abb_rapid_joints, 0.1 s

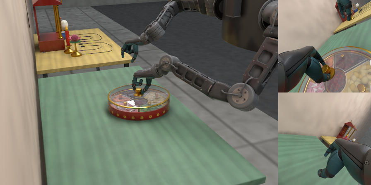R joints 75 85 -98 133 18 -84 117, 465 -421 176, 31 -12 -94, 57 -77 28, 31, tips 15 15 124, 15 79 125, 7 43 74, -10 40 66. L joints 29 8 -59 98 8 -54 27, 491 -155 92, 23 -22 -95, -71 63 -32, 17, tips 15 -24 124, 15 -68 125, 6 -45 63, -10 -43 56. Torso joints 378. Base. Camera 903 1156 648, -28 -88 -38, -95 31 -3
T_ROB_R: MoveAbsJ [74.8,84.6,-97.7,132.8,18.4,-84.1,117.2], vmax, fine, tool0;
T_ROB_R: g_MoveTo 31.3;
T_ROB_R: Set_thumb [14.8,14.6,124.1];
T_ROB_R: Set_index [14.6,78.6,124.9];
T_ROB_R: Set_middle [6.6,43.2,74.1];
T_ROB_R: Set_ring [-9.8,39.9,66.0];
T_ROB_L: MoveAbsJ [29.4,7.8,-59.3,97.9,8.0,-54.0,26.6], vmax, fine, tool0;
T_ROB_L: g_MoveTo 17.0;
T_ROB_L: Set_thumb [14.6,-24.5,124.1];
T_ROB_L: Set_index [14.6,-67.8,125.1];
T_ROB_L: Set_middle [6.3,-45.1,62.9];
T_ROB_L: Set_ring [-9.9,-43.0,55.7];
Set_torso [377.7];
Set_base [0.0,0.0,0.0];

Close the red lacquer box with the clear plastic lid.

T_ROB_R: g_MoveTo 31.4;
T_ROB_R: Set_thumb [14.9,13.8,124.0];
T_ROB_R: Set_index [14.7,78.8,125.0];
T_ROB_R: Set_middle [6.6,43.2,74.2];
T_ROB_R: Set_ring [-9.8,39.9,66.1];
T_ROB_L: MoveAbsJ [29.8,7.8,-59.1,98.6,8.4,-55.0,26.5], vmax, fine, tool0;
T_ROB_L: g_MoveTo 24.1;
T_ROB_L: Set_thumb [14.6,-18.5,124.1];
T_ROB_L: Set_index [14.6,-73.8,125.1];
T_ROB_L: Set_middle [6.3,-45.1,63.9];
T_ROB_L: Set_ring [-9.9,-43.0,56.7];
Set_base [-0.1,0.0,0.0];
